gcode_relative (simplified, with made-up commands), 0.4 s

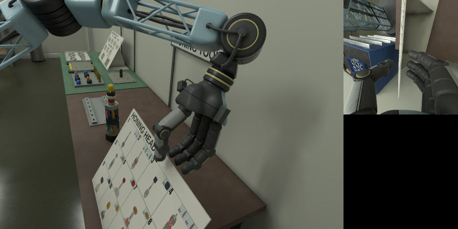R 355 -620 277, -39 27 -88, 71 -52 -48, 33, tips 0 -31 176, 30 26 178, 0 26 178, -30 28 178. Camera 15 -759 580, 80 36 -48, 45 -89 9

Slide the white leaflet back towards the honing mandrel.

G91 G1 X-8.6 Y6.7 Z-21.9 A0.0 B0.0 C0.0 S21.3
M100 (thumb) 0.0 4.5 -0.1
M100 (index) 0.0 -4.5 0.7
M100 (middle) 0.0 -4.5 0.7
M100 (ring) 0.0 -4.6 0.0
